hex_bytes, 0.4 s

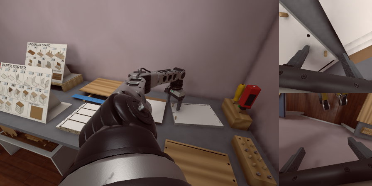R 297 -57 -207, 0 100 0, -18 0 98, 110. L 213 450 615, 1 100 0, -47 0 88, 80. Base. Head 80 31. Camera 1240, 0 51 86, 100 0 0

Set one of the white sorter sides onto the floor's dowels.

83283F84180E8038B300080F7F77B6800800800452800800800800800
